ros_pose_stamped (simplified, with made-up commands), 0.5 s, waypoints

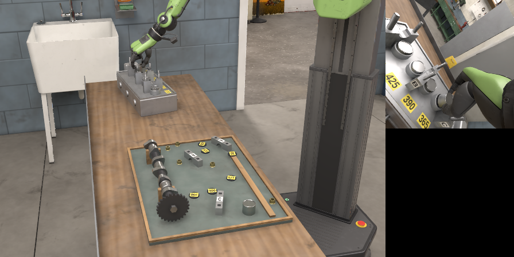R 365 -723 981, -11 -36 -93, 92 -40 5, 16, tips 16 26 124, 15 67 125, 7 45 62, -10 43 56. Base. Camera 1765 505 1562, -75 -51 -43, -56 83 -1
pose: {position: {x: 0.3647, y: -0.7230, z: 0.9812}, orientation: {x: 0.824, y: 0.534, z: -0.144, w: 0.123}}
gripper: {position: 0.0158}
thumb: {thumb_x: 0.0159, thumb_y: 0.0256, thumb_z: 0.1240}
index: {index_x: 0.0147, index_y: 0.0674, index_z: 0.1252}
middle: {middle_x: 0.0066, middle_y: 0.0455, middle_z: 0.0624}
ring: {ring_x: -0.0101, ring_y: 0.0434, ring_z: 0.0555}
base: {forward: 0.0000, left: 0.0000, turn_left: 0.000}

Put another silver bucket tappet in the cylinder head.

pose: {position: {x: 0.3647, y: -0.7234, z: 0.9766}, orientation: {x: 0.824, y: 0.534, z: -0.144, w: 0.124}}
gripper: {position: 0.0006}
thumb: {thumb_x: 0.0164, thumb_y: 0.0427, thumb_z: 0.1195}
index: {index_x: 0.0169, index_y: 0.0518, index_z: 0.1205}
middle: {middle_x: 0.0066, middle_y: 0.0455, middle_z: 0.0623}
ring: {ring_x: -0.0101, ring_y: 0.0435, ring_z: 0.0554}
base: {forward: -0.0003, left: 0.0000, turn_left: 0.000}
